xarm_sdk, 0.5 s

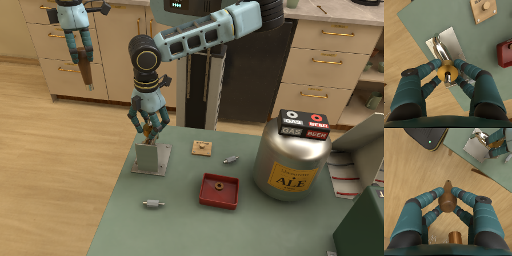R 475 -205 1108, 0 0 -100, 78 62 0, 11, tips 19 -14 130, 19 13 130, -19 12 130, -19 -13 130. L 525 -6 948, 0 0 -100, 35 94 0, 22, tips 19 18 132, 19 -20 132, -19 -19 131, -19 20 131. Camera 1074 232 1464, -74 -16 -65, -25 97 4
right.set_servo_cartesian([474.7, -205.1, 1107.5, 179.8, -0.2, 128.3])
right.set_gripper_position(84)
right.move_thumb(18.5, -14.2, 130.0)
right.move_index(18.6, 13.0, 129.9)
right.move_middle(-18.6, 11.9, 130.0)
right.move_ring(-18.6, -12.5, 130.2)
left.set_servo_cartesian([525.0, -6.1, 948.0, 179.7, 0.1, 159.8])
left.set_gripper_position(169)
left.move_thumb(18.5, 18.3, 131.6)
left.move_index(18.6, -20.1, 131.5)
left.move_middle(-18.6, -19.4, 131.3)
left.move_ring(-18.6, 20.4, 131.3)

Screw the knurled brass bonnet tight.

right.set_servo_cartesian([474.8, -205.1, 1107.7, 179.8, -0.2, 128.3])
right.set_gripper_position(2)
right.move_thumb(17.7, -5.4, 126.9)
right.move_index(22.6, -1.0, 123.0)
right.move_middle(-14.6, -0.2, 125.0)
right.move_ring(-13.6, 0.4, 124.4)
left.set_servo_cartesian([525.0, -6.3, 946.4, 179.8, 0.1, 162.4])
left.set_gripper_position(0)
left.move_thumb(18.7, -1.8, 123.6)
left.move_index(18.6, 7.9, 119.3)
left.move_middle(-18.6, 7.3, 119.6)
left.move_ring(-18.6, -6.7, 119.7)
